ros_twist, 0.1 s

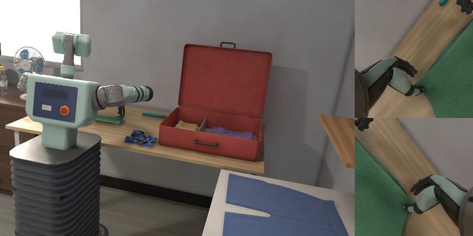R 631 -48 30, 0 0 -100, 100 9 0, 35, tips 13 16 104, 18 63 105, 3 63 106. L 632 167 32, 0 0 -100, -100 9 0, 35, tips 12 -16 104, 17 -63 105, 3 -63 105. Base. Camera -1351 -901 748, 93 21 -31, 25 -97 8

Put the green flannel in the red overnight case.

right_twist: {linear: {x: 0.003, y: -0.001, z: 0.076}, angular: {x: 0.00, y: 0.00, z: 0.00}}
right_gripper: {position: 0.035}
right_thumb: {thumb_x: 0.000, thumb_y: 0.000, thumb_z: 0.000}
right_index: {index_x: 0.000, index_y: 0.000, index_z: 0.000}
right_middle: {middle_x: 0.000, middle_y: 0.000, middle_z: 0.000}
left_twist: {linear: {x: 0.005, y: 0.002, z: 0.074}, angular: {x: 0.00, y: 0.00, z: 0.00}}
left_gripper: {position: 0.035}
left_thumb: {thumb_x: 0.000, thumb_y: 0.000, thumb_z: 0.000}
left_index: {index_x: 0.000, index_y: 0.000, index_z: 0.000}
left_middle: {middle_x: 0.000, middle_y: 0.000, middle_z: 0.000}
cmd_vel: {linear: {x: 0.000, y: 0.000}, angular: {z: 0.00}}
